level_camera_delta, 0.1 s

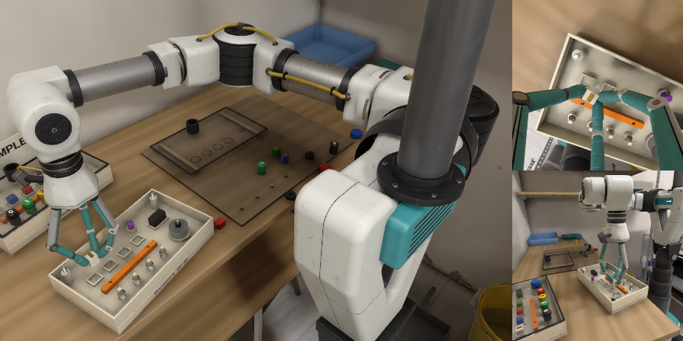R -290 624 517, 1 100 1, 62 -1 79, 12, tips 0 -24 201, 6 4 200, -6 4 200. Base. Camera 711, 0 64 77, 100 0 0

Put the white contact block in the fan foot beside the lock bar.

R494527491500488501488t500506499i498496499m502496499 B500500500
